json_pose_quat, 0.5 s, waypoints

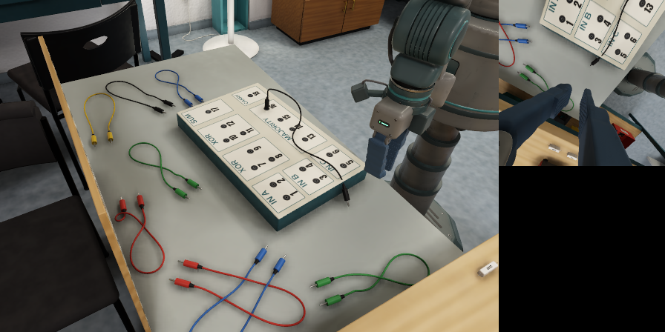R 522 279 937, -2 0 -100, -91 -41 2, 19. Base. Camera 941 641 1402, -28 -66 -70, -93 37 3
{"arm": {"position": [0.522, 0.279, 0.937], "rotation": [0.007, 0.840, -0.542, -0.010], "gripper": 0.019}, "base": [0.000, 0.000, 0.000]}

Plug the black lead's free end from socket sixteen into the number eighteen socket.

{"arm": {"position": [0.519, 0.296, 0.898], "rotation": [0.006, 0.837, -0.547, 0.001]}}
